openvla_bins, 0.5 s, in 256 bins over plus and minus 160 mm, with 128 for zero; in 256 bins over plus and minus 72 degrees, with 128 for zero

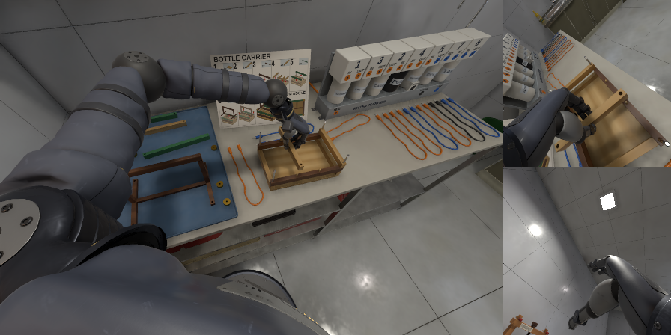R 136 -371 -62, 23 -79 57, -5 -60 -80, 96, tips 15 -12 123, 21 106 124, 4 106 125, -13 107 122, -28 104 102. L 139 -77 683, -12 59 80, -98 6 -19, 13, tips 15 -32 125, 21 -60 126, 5 -60 126, -12 -56 122, -28 -56 109. Base. Head 25 55. Camera 645, 0 -57 -82

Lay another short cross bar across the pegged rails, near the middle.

128 128 128 128 128 128 255 128 128 128 128 128 128 128 128 128 128 128 128 128 128 128 131 137 141 128 129 128 0 129 128 128 128 128 128 127 128 128 128 128 128 128 128 128 128 128 128 128 128
